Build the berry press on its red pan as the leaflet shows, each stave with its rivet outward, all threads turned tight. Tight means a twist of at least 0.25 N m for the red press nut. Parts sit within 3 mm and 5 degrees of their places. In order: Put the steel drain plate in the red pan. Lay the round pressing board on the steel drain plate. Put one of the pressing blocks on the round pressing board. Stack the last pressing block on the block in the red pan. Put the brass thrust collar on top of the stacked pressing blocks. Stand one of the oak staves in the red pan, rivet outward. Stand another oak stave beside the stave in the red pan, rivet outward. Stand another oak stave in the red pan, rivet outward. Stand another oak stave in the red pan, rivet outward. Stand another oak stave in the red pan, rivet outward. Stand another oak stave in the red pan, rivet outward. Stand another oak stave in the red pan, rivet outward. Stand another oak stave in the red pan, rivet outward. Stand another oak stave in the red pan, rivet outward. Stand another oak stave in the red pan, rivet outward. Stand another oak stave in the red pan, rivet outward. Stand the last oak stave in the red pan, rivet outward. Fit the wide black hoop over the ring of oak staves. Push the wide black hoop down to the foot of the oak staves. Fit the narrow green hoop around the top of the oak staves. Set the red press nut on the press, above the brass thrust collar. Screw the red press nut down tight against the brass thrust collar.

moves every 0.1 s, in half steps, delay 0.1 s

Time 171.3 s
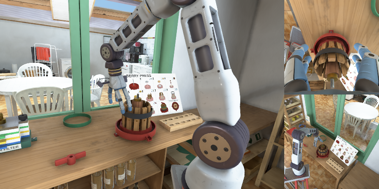C516 R479568435514599510445500584117t518432647i518565647m482565647r482435647e534459377

Rt500508500i500489500m500489500r500511500
Rt500509500i500489500m500489500r500511500
Rt500509500i500489500m500489500r500511500
Rt500508500i500489500m500489500r500511500
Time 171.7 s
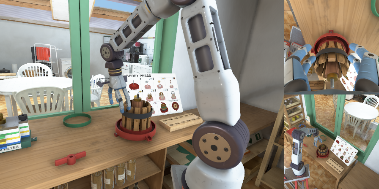C516 R479568435514599510445500584094t518442647i518552647m482552647r482448647e534459377

Rt500508500i500489500m500489500r500511500
Rt500508500i500489500m500489500r500511500
Rt500509500i500489500m500488500r500512500
Rt500509500i500488500m500488500r500512500
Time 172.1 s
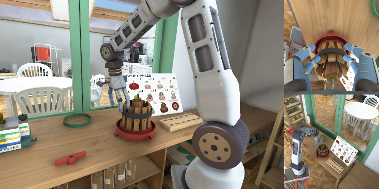C516 R479568435514599510445500584070t518452647i518539647m482539647r482461647e534459377

Rt500509500i500488500m500488500r500512500
Rt500509500i500488500m500489500r500511500
Rt500510500i500494500m500494500r500506500
Rt500511500i500495500m500495500r500505500
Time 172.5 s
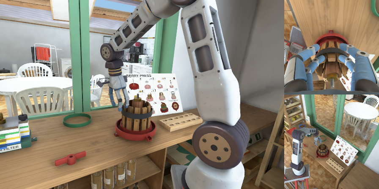C516 R479568435514599510445500584045t518464647i518525647m482525647r482475647e534459377

Rt500511500
R500504500t500506500
R502516501t500506500
R504530501
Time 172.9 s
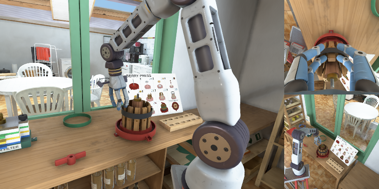C516 R479569435514599510445500584030t518475647i518522647m482522647r482478647e533459377

R503538503
R504542501
R502540501
R501536498m500501500
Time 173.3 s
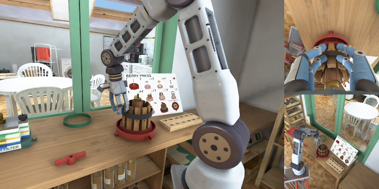C516 R480575435514599510445499584027t518478647i518521647m482521647r482479647e531460379

R500522500
hold
R500500500
hold
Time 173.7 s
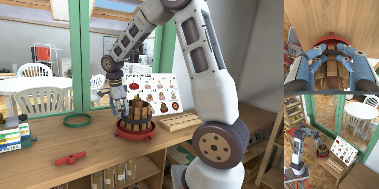C516 R480580435514599510445500584027t518478647i518521647m482521647r482479647e529462381

R498498499
R496484499
R495466496
R493434494
